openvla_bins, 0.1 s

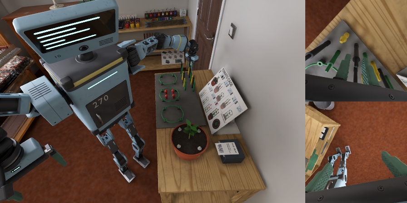R -305 210 431, 9 69 72, -70 56 -45, 110. L 347 -318 1436, 8 69 72, 59 55 -60, 26. Base. Camera 973, -9 -69 -72

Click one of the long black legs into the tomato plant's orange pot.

128 128 128 128 128 128 255 128 128 128 128 128 128 0 128 128 128
